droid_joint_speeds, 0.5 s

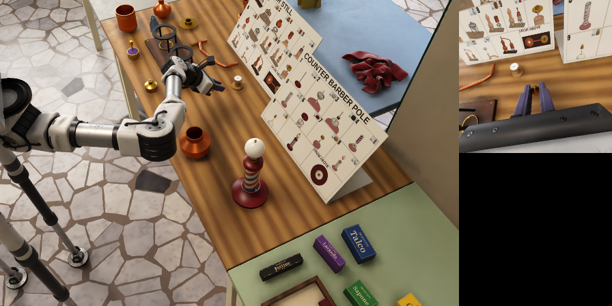R joints 34 94 -104 108 -139 61 83, 848 183 122, 72 13 -68, 18 -98 0, 16. Torso joints 626. Base. Camera 480 -841 1180, 22 56 -80, 94 -35 2

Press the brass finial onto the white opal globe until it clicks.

[0.50, 0.25, 0.22, 0.28, 0.29, 0.05, -0.09, 1.00, 0.001, 0.000, 0.000, 0.000]
